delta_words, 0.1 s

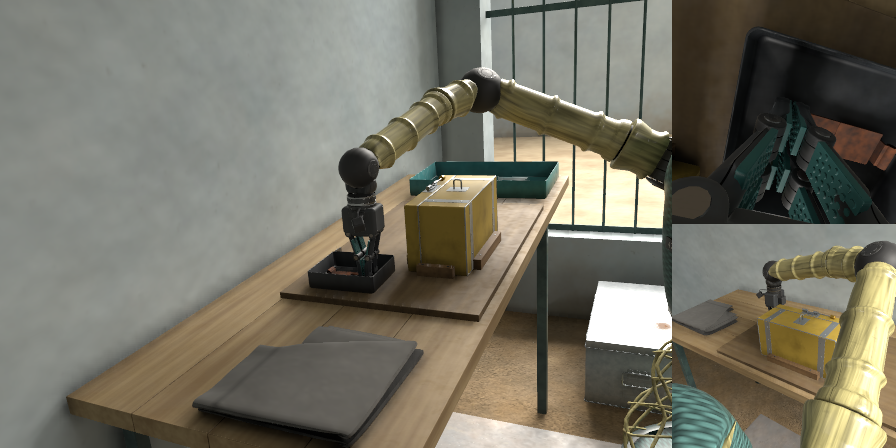R 24 483 1258, 0 100 0, -89 0 45, 1. Base. Camera 529, -3 28 96, 100 10 0

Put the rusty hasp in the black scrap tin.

R down 6 tipaway 0 close 1 B500500500
